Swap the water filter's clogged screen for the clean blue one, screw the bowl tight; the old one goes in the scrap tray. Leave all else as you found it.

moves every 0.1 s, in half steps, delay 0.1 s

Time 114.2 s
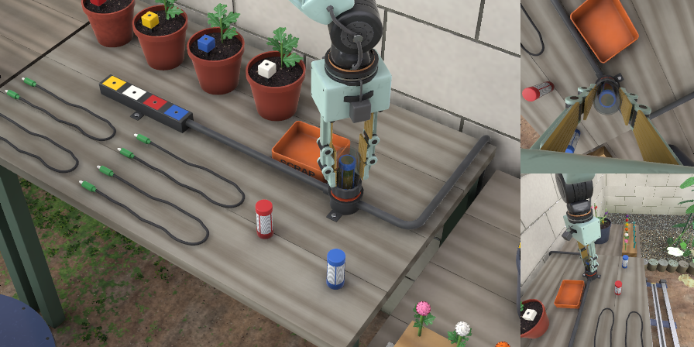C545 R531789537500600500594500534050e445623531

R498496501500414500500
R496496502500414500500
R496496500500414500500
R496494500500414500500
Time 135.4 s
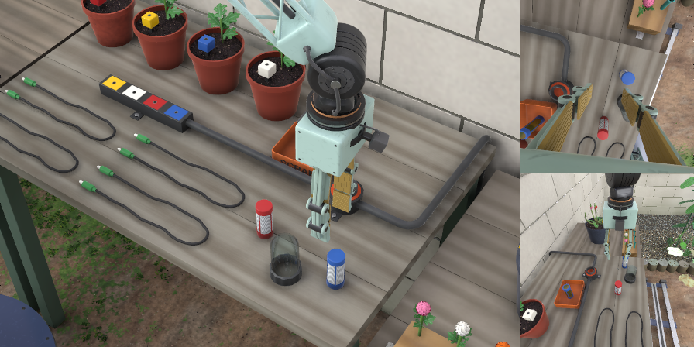C545 R522782500500600502448501415068e439615508

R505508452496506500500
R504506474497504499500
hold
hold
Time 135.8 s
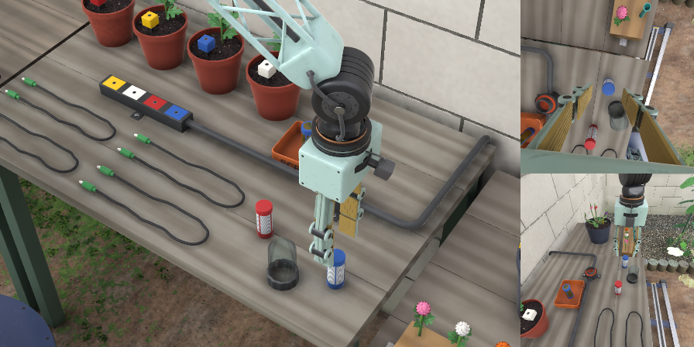C545 R524783489500600501443501418068e440617501

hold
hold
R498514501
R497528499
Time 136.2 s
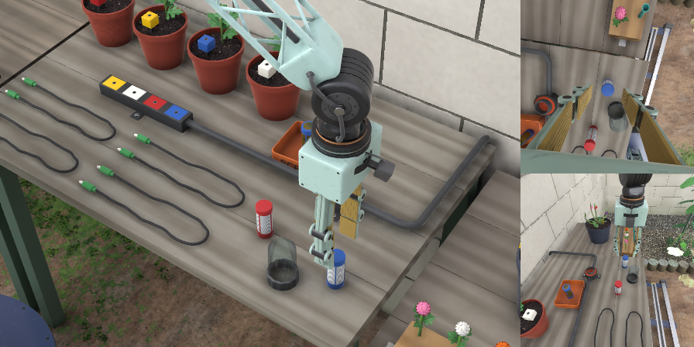C545 R524784489500600501443500418068e440617501

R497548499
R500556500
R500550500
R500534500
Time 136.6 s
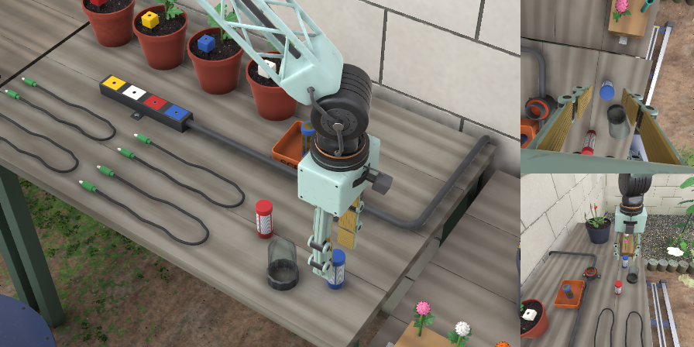C545 R523792489500600501443500418068e443622501

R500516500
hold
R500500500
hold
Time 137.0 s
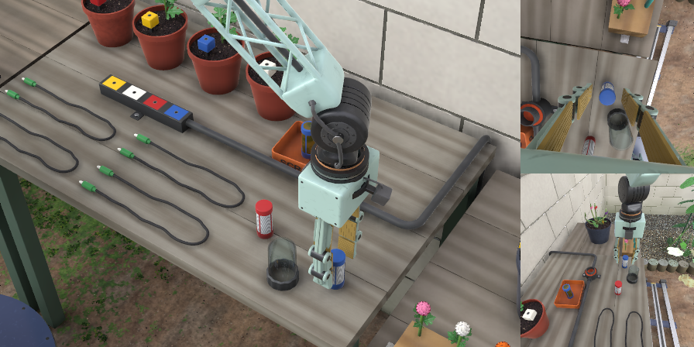C545 R523797489500600500443500418068e445625501

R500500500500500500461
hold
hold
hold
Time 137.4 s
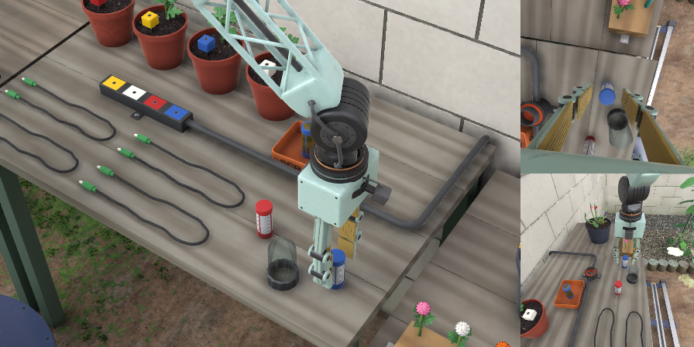C545 R523797489500600500443500418063e445625501

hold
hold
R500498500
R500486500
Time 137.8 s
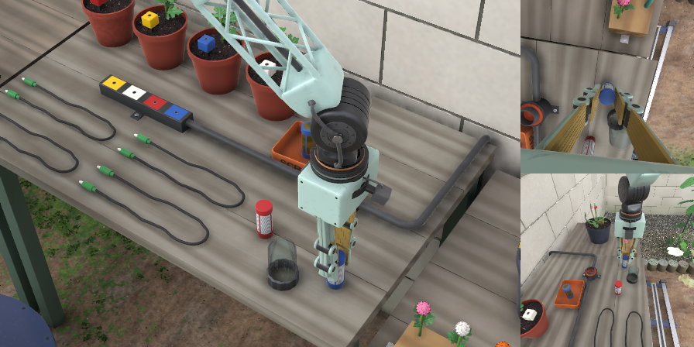C545 R523797489500600500443500418031e445625501

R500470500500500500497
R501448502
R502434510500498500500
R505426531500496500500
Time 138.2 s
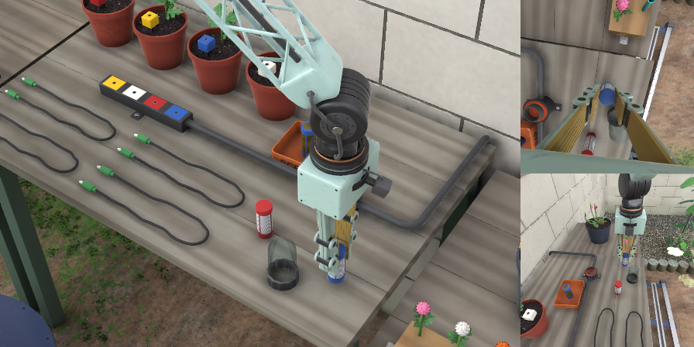C545 R523791489500600500443500418031e442621501

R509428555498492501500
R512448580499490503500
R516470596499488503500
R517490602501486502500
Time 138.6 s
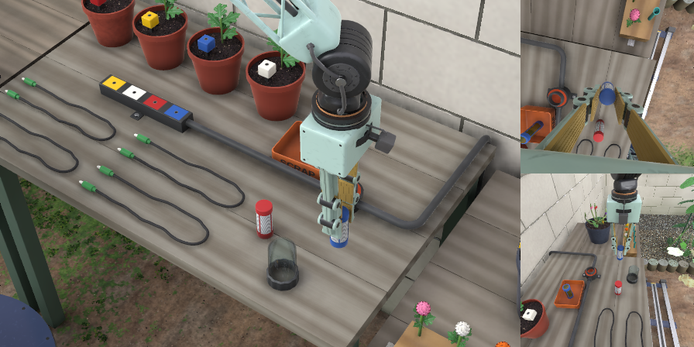C545 R525777499501600500447500415031e438613508

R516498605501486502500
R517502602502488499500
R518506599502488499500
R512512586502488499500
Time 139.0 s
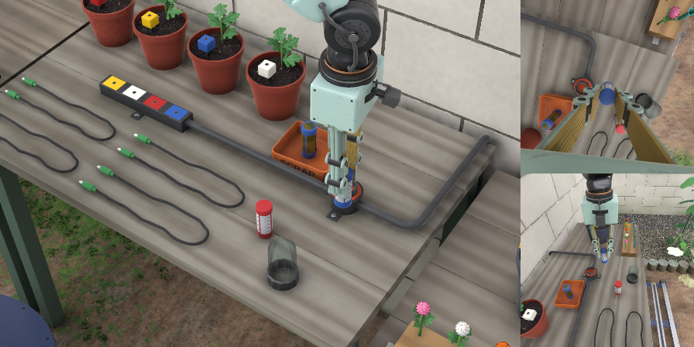C545 R529775521500600499456499410031e439614522

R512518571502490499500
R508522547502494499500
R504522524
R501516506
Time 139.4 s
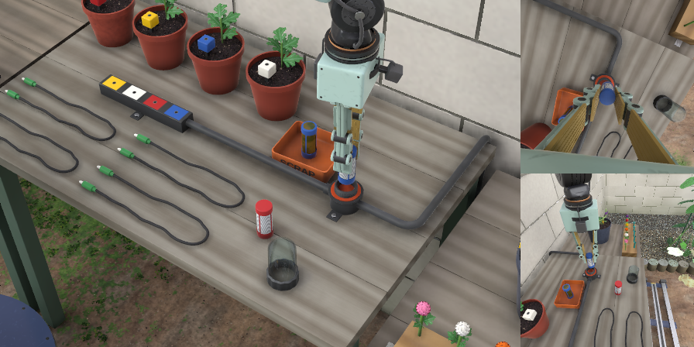C545 R531779536500600499462499408031e441618531

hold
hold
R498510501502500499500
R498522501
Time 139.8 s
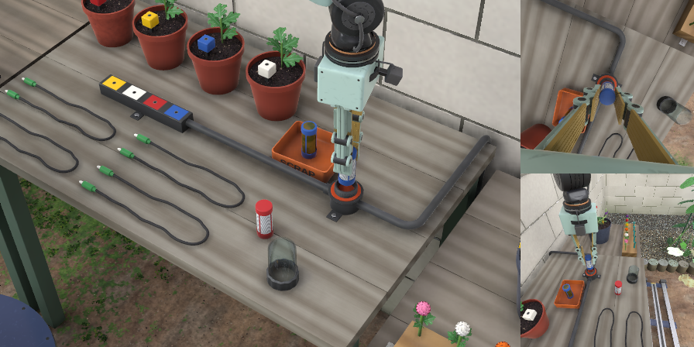C545 R531781537500600499462499407031e442619531

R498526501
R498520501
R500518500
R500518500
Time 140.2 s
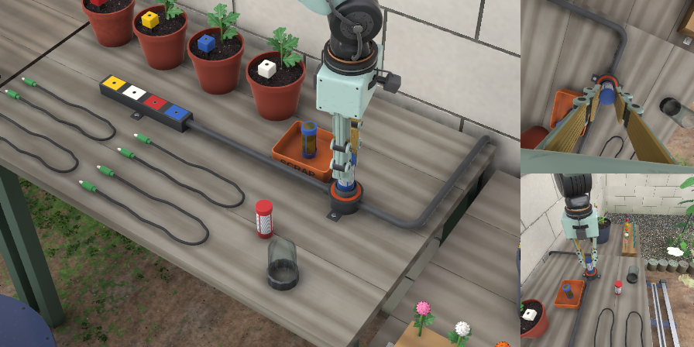C545 R531785537500600500462500407031e444621531

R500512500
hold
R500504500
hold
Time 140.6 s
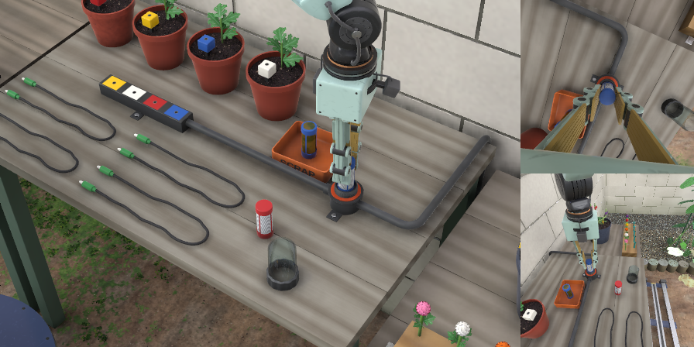C545 R531787537500600500462500407031e444622531

R500504500500500500540
R500504500500500500540
R500504500500500500540
R500504500500500500540
R500500500500500500540
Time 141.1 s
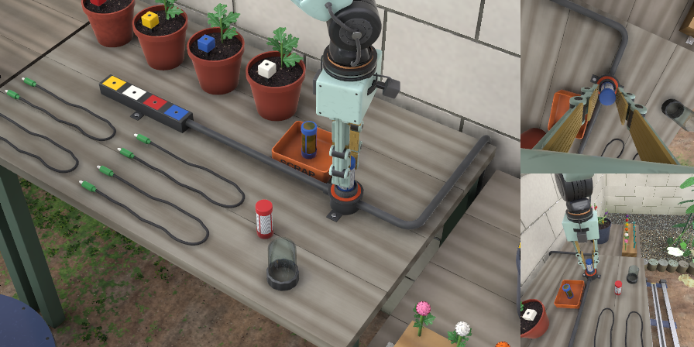C545 R531788537500600500462500407047e444622531

R500498500500500500528
hold
hold
R500498500
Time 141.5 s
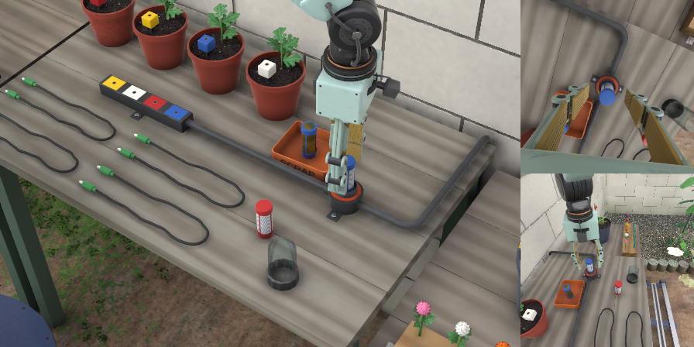C545 R531788537500600500462500407082e445622531

R500486500
R500470500
R497446497
R491434491
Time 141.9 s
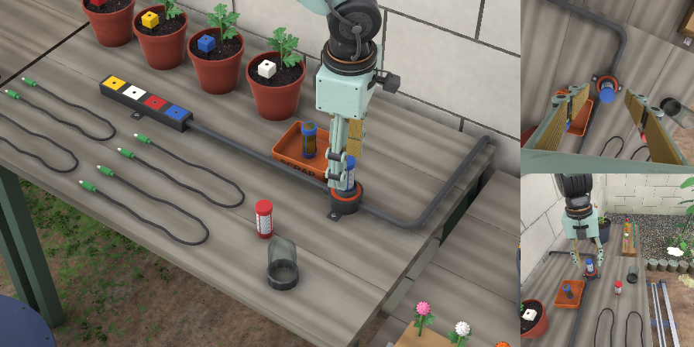C545 R531783537500600500462500407082e443621531

R470442463500504500500
R447466436501508502500
R433488418501512502500
R434500420501512502500
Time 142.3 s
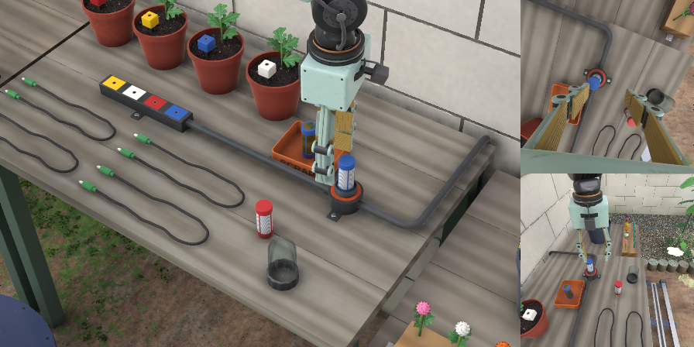C545 R523773528501600500459501409082e436610527

R443518431499508503500
R456532445499506503500
R475538468
R489532485497502503500
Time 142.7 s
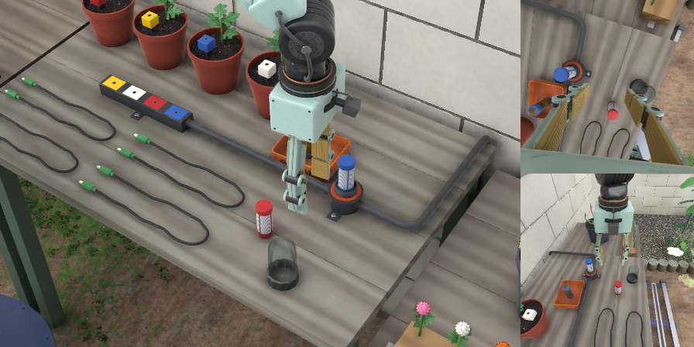C545 R512778515502600501453502412082e432605518

R497518497
hold
hold
hold
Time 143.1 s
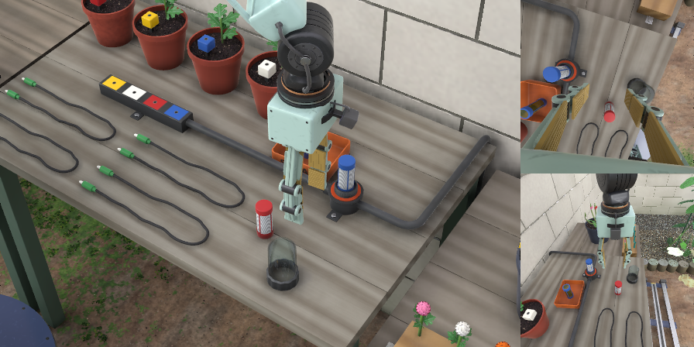C545 R511781514500600500453500412082e434607517

R491500484500502500500
R480498465500506500500
R469498441500510500500
R461500428500512500500
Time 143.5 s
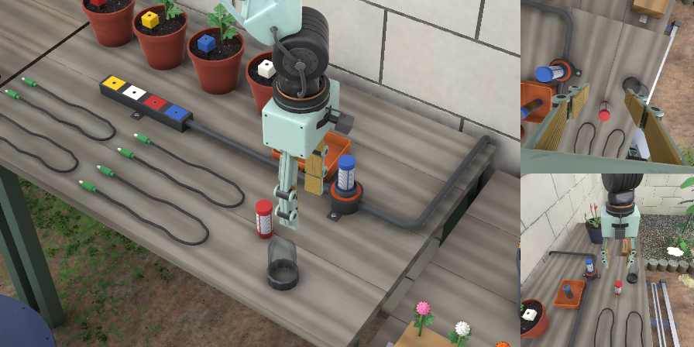C545 R509780509500600500450500413082e433606515

R459506422500512500500
R464512433500510500500
R476532456
R488552477499502503500
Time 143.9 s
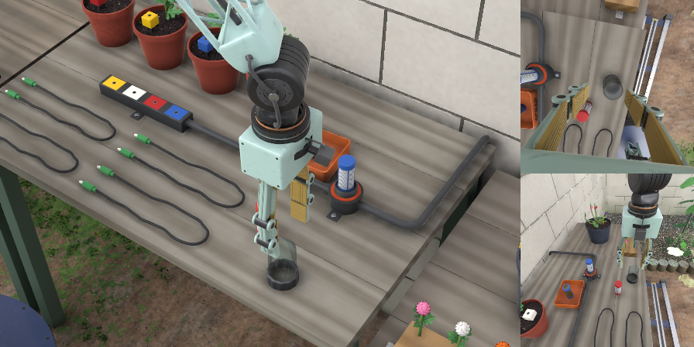C545 R501782494501600501444501417082e430604505

R497568493
R499570498
R500556500
R500538500
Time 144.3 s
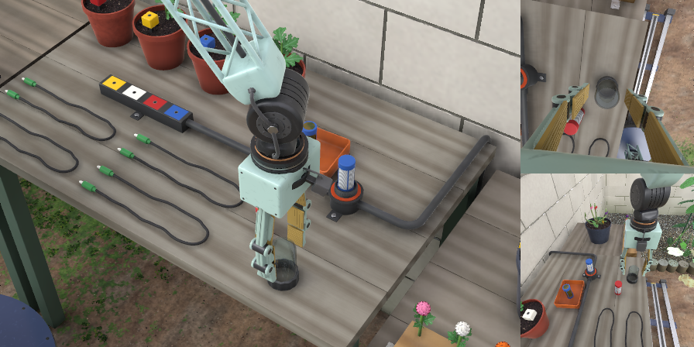C545 R500796492499600501443500418082e436612502

R500518500
hold
hold
hold
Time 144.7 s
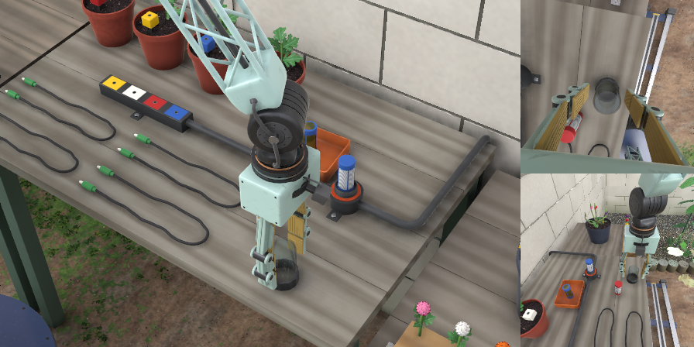C545 R500800492500600500443500418082e438615502

R500500500500502500460
R500500500500502500460
R500500500500500500460
R500500500500500500460
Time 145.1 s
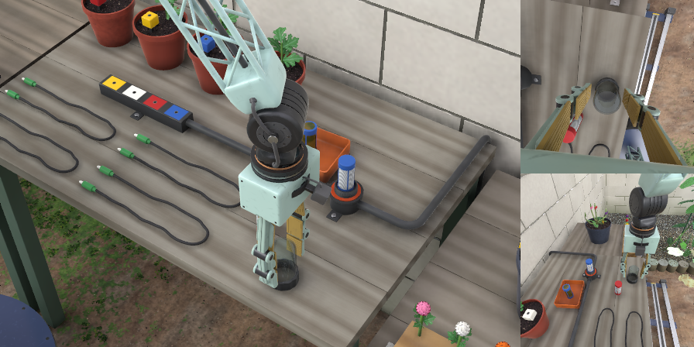C545 R500800492500600500443500418066e438615502

R500500500500500500460
R500500500500500500490
R500496500500500500490
R500484500500500500490
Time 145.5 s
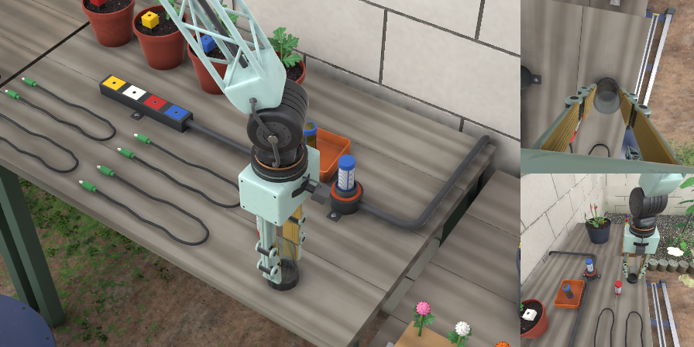C545 R500800492500600500443500418050e438615502

R500468500
R500446500
R500426500
R502404504
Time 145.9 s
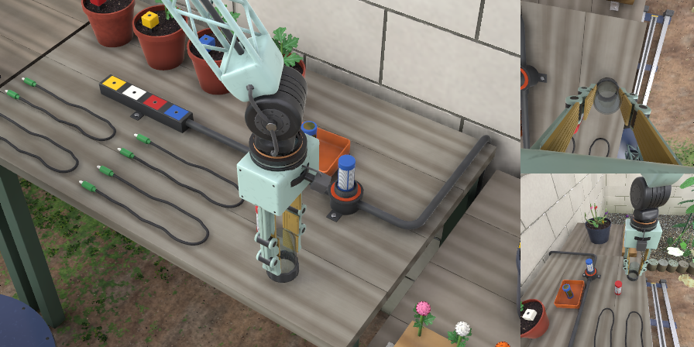C545 R500791492500600500443500418050e435611502

R507398510501498502500
R520406530501496502500
R536422552499492503500
R550448572499490503500
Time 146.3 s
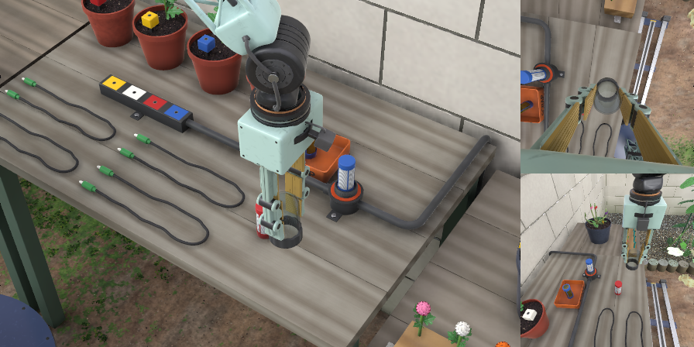C545 R503771496501600500444501417050e425599505

R559472583500488500500
R564492590502486499500
R566500593502486499500
R565502592502488499500
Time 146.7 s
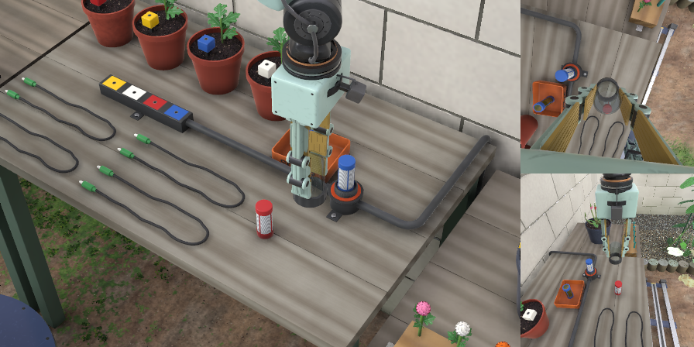C545 R515765514499600499452499412050e428600516

R561502589501488497500
R555502579503488497500
R546500569503490497500
R535500550503494497500
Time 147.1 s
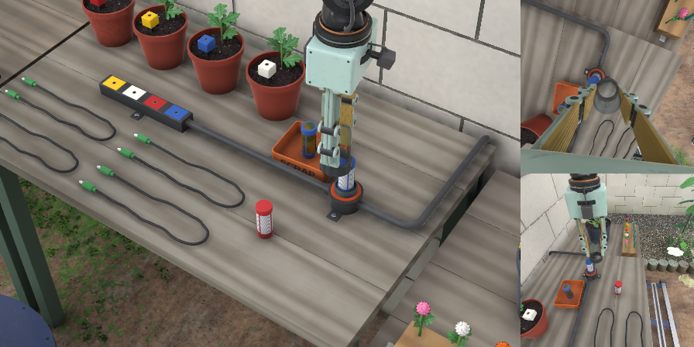C545 R527765531498600499460498408050e434608527

R524500533503496497500
R511502515
hold
hold
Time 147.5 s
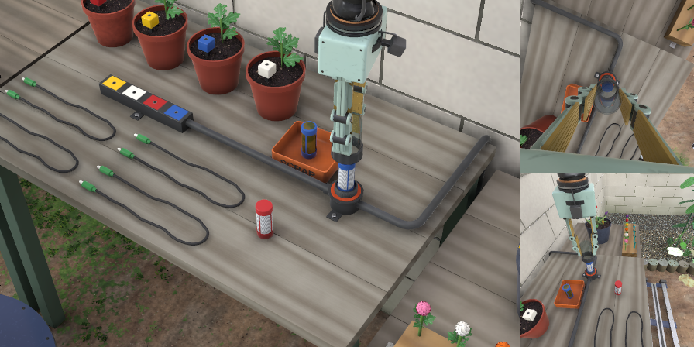C545 R531766537500600500462500407050e437611531

hold
R500516500
R502534499
R502560499
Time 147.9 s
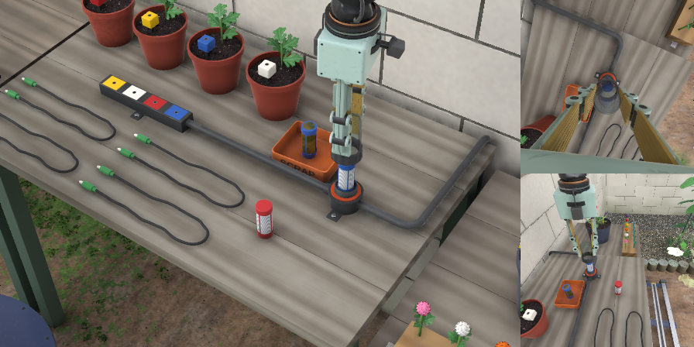C545 R531767537500600500462500407050e437611531

R500570500
R500572500
R500560500
R497542499
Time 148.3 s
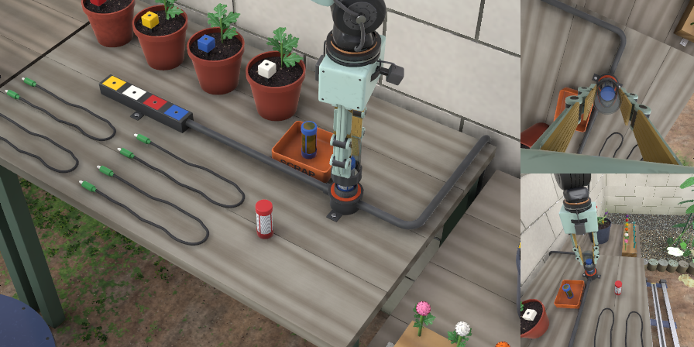C545 R531782537499600500462500407050e442619531

R500526500
R500516500
R500514500
R500510500
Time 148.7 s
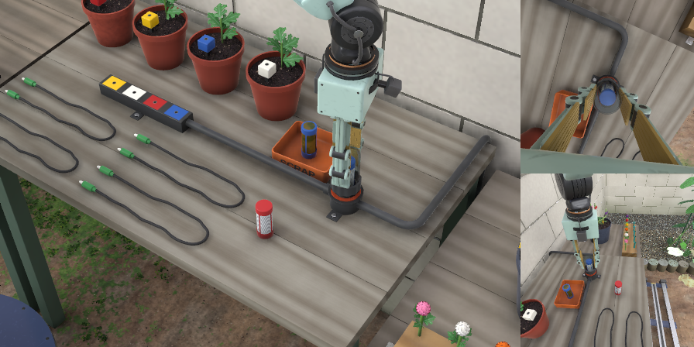C545 R531787537500600500462500407050e445622531

R498506501
hold
hold
R498506501500534500500
R498506501500568500500
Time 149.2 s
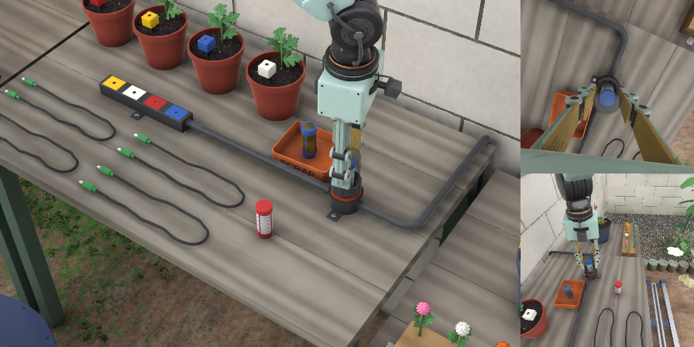C545 R531787537500600500462500407050e445623531

R498506501500584500500
R498506501500586500500
R498506501500586500500
R498506501500586500500
